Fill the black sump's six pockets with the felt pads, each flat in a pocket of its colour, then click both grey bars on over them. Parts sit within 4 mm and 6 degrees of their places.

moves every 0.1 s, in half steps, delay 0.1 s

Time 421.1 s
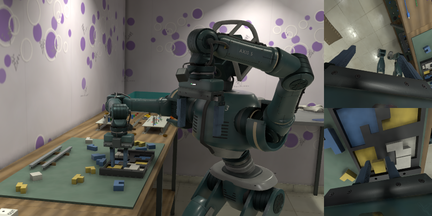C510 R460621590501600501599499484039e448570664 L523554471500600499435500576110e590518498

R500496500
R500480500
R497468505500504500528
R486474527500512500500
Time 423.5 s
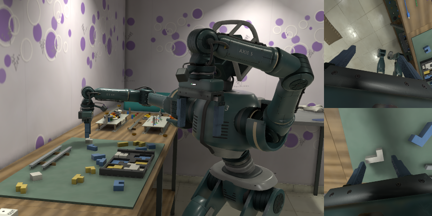C510 R409617695501600500506500400067e482568709 L523554471500600499435500576110e590518498

hold
R499500498
hold
hold
R499520498
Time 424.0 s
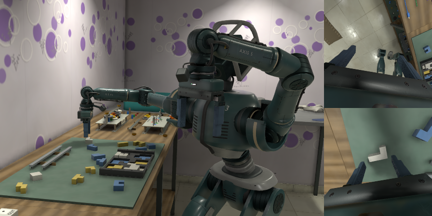C510 R409617695501600500504500400067e482568709 L523554471500600499435500576110e590518498

R499536498
R499530498
R500516500501502502471
hold
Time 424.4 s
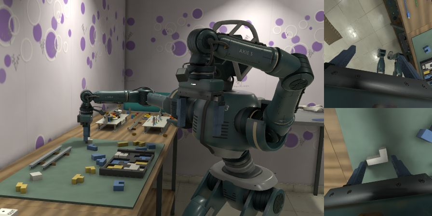C510 R408623695501600500504500400067e482568709 L523554471500600499435500576110e590518498

R501500502500500500500
R500500500
hold
hold
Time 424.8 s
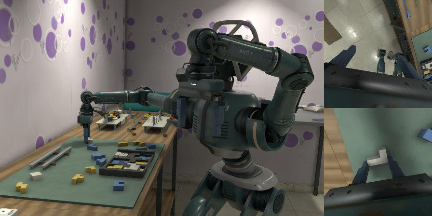C510 R408623695500600501504501400044e482568709 L523554471500600499435500576110e590518498

R500496500
R500472500
R502448496500496500500
R514458479500480500500e504506505
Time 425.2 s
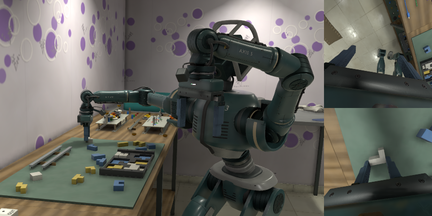C510 R409619695501600501504501400040e482567709 L523554471500600499435500576110e590518498

R529482456502462499500
R546492429502444499500
R561492410500430500500
R568494399499424498500
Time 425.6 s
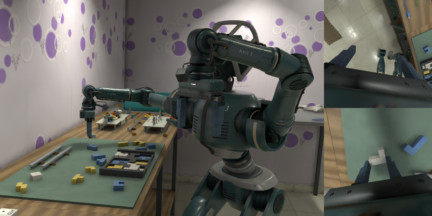C510 R416615683500600501537501407040e485568711 L523554471500600499435500576110e590518498

R569496398499424498500e504504505
R568498399499422498500e494508499
R570498399499422498500
R570498399499424498500
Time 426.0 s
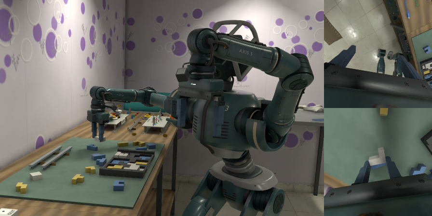C510 R430614661500600501582501443040e485568711 L523554471500600499435500576110e590518498

R570498399499424498500
R570498399499422498500
R572498401499424498500
R574498401499424498500
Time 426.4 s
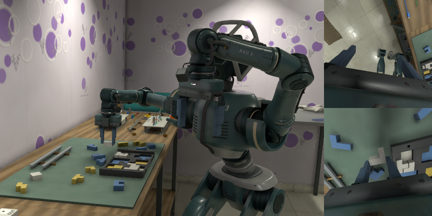C510 R446613640500600501600500497040e476568705 L523554471500600499435500576110e590518498

R574500401499424498500
R574500401499424498500
R576500403499424498500e427496413
R577500404499424498500e427492397 Le500502497
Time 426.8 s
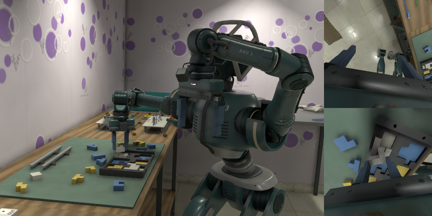C510 R462613618500600501585500552040e460568689 L523554471500600499435500576110e590517498

R575500406499424498500e433494385
R569502413500424500500e444496380
R562502424499428498500e461496388
R549504440499440498500e476498406
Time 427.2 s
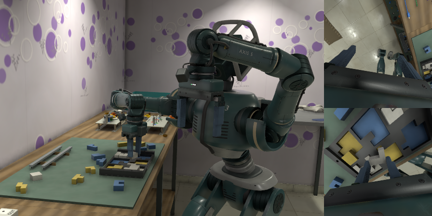C510 R477613598500600501543499590040e448567664 L523554470500600499435500576110e590518498

R534504457499454498500
R518508478499474498500
R505512493
R500510500
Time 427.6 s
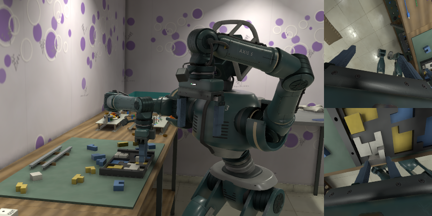C510 R484614590501600501515499599040e446567655 L523554471500600499435500576110e590518498

hold
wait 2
R500500500
R501502502
R503506500501500502500
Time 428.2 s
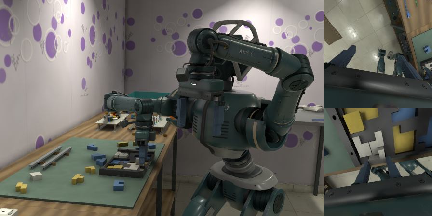C510 R484615590501600500516500599040e446568655 L523554471500600499435500576110e590518498

R500510500
R500510500
R498510501
R497508500
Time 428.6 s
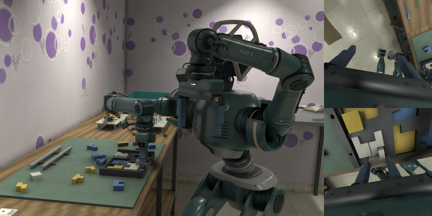C510 R484617590500600501516499599040e446569654 L523554471500600499435500576110e590518498

R497508500
R500508500
R500508500
R502508499
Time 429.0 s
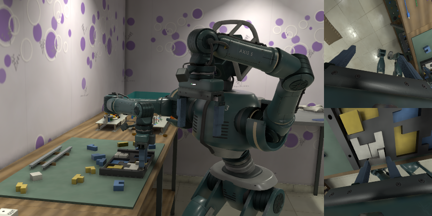C510 R483619590500600501516499599040e446570655 L523554471500600499435500576110e590518498

R500508497
R502508496
R500506497
R500504500
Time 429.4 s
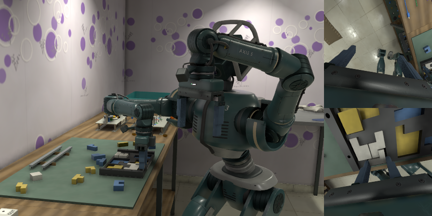C510 R484621590500600501516499599040e446570654 L523554471500600499435500576110e590518498

hold
hold
R500500500500500500517
hold
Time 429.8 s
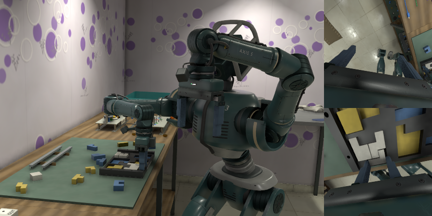C510 R484621590500600501516499599041e446571654 L523554471500600499435500576110e590518498

hold
hold
hold
R500486500
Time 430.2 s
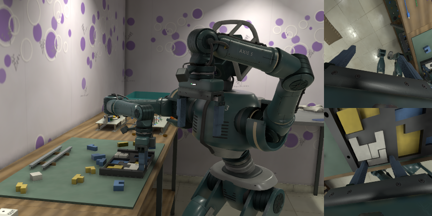C510 R484621590500600501516499599057e446571654 L523554471500600499435500576110e590518498

R499470498500500500509
R492470483500498500500
R481480461500494500500
R469488433500490500500
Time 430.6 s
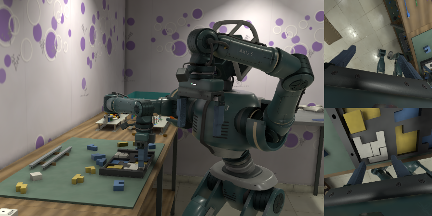C510 R482616587500600501515499599066e446568651 L523554471500600499435500576110e590518498

R457492409500488500500e497492430
R453496397500488500500
R451500395498486501500
R455504403498486501500
